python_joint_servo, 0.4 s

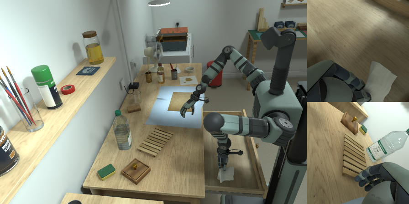R joints 131 45 18 113 3 3 -69, 510 -217 904, 7 5 -100, 80 60 9, 58, tips 12 4 105, 17 75 106, 4 75 105, -11 75 102. L joints 111 15 34 134 31 17 -76, 275 135 792, -4 49 -87, -7 87 49, 0, tips 13 -32 105, 18 -44 106, 5 -44 106, -11 -39 102. Torso joints 726. Base. Camera 385 1050 1858, 23 -81 -54, -97 -21 -10
right.servo_j([2.284, 0.780, 0.312, 1.973, 0.061, 0.060, -1.206])
right.gripper.move(0.058)
right.move_thumb(0.012, 0.004, 0.105)
right.move_index(0.017, 0.075, 0.106)
right.move_middle(0.004, 0.075, 0.105)
right.move_ring(-0.011, 0.075, 0.102)
left.servo_j([1.930, 0.265, 0.600, 2.337, 0.537, 0.291, -1.332])
left.gripper.move(0.000)
left.move_thumb(0.013, -0.032, 0.105)
left.move_index(0.018, -0.044, 0.106)
left.move_middle(0.005, -0.044, 0.106)
left.move_ring(-0.011, -0.039, 0.102)
torso.move(0.726)
base.move(0.000, 0.000, 0.000)

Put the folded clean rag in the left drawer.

right.servo_j([2.282, 0.780, 0.312, 1.974, 0.060, 0.062, -1.207])
right.move_thumb(0.013, 0.004, 0.105)
right.move_middle(0.003, 0.075, 0.105)
right.move_ring(-0.011, 0.076, 0.102)
left.servo_j([1.822, 0.156, 0.592, 2.257, 0.608, 0.319, -1.297])
left.move_thumb(0.018, -0.074, 0.079)
left.move_index(0.015, -0.019, 0.093)
left.move_middle(0.004, -0.032, 0.098)
torso.move(0.727)
